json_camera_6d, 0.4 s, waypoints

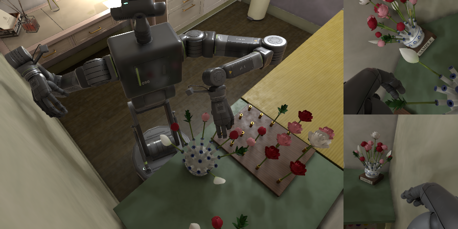R -419 -46 856, 54 53 65, 26 63 -73, 96, tips 15 -12 123, 21 106 124, 4 106 125, -13 107 122, -28 104 102. L 201 58 906, 25 58 77, -8 -78 62, 52, tips 15 -13 125, 23 -80 125, 6 -80 125, -10 -41 66, -21 -39 60. Base. Camera 1092, -3 -55 -83
{"right": {"position": [-0.419, -0.046, 0.856], "rotation": [0.802, -0.562, -0.202, 0.260, 0.634, -0.729], "gripper": 0.096, "thumb": [0.015, -0.012, 0.123], "index": [0.021, 0.106, 0.124], "middle": [0.004, 0.106, 0.125], "ring": [-0.013, 0.107, 0.122], "little": [-0.028, 0.104, 0.102]}, "left": {"position": [0.201, 0.058, 0.906], "rotation": [-0.965, 0.219, 0.147, -0.083, -0.783, 0.617], "gripper": 0.052, "thumb": [0.015, -0.013, 0.125], "index": [0.023, -0.080, 0.125], "middle": [0.006, -0.080, 0.125], "ring": [-0.010, -0.041, 0.066], "little": [-0.021, -0.039, 0.060]}, "base": [0.000, 0.000, 0.000]}

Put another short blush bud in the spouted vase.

{"right": {"position": [-0.419, -0.046, 0.856], "rotation": [0.803, -0.561, -0.201, 0.260, 0.633, -0.729], "gripper": 0.096, "thumb": [0.015, -0.012, 0.123], "index": [0.021, 0.106, 0.124], "middle": [0.004, 0.106, 0.125], "ring": [-0.013, 0.107, 0.122], "little": [-0.028, 0.104, 0.102]}, "left": {"position": [0.271, 0.069, 0.920], "rotation": [-0.829, 0.512, -0.225, -0.543, -0.643, 0.540], "gripper": 0.052, "thumb": [0.015, -0.013, 0.125], "index": [0.023, -0.080, 0.125], "middle": [0.006, -0.081, 0.125], "ring": [-0.010, -0.041, 0.066], "little": [-0.021, -0.039, 0.060]}, "base": [0.000, 0.000, 0.000]}
